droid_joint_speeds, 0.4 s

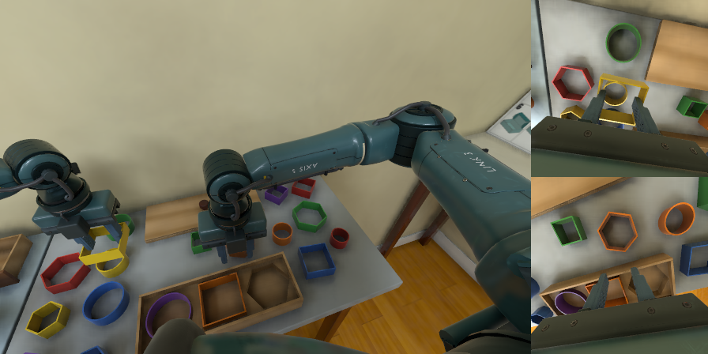R joints 84 27 -94 115 -99 85 -87, 363 -52 75, 1 1 -100, -8 -100 -1, 40. L joints 89 45 -98 99 -94 80 -129, 478 203 80, 4 0 -100, -6 -100 0, 47. Torso joints 386. Base. Camera 109 -27 501, 71 -24 -66, -32 -95 0

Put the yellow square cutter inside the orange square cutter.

[0.01, 0.64, 0.01, -0.01, 0.04, -0.07, -0.67, 0.63, 0.00, -0.26, -0.03, 0.50, -0.11, 0.02, 0.81, 0.54, 0.001, 0.000, 0.000, 0.000]
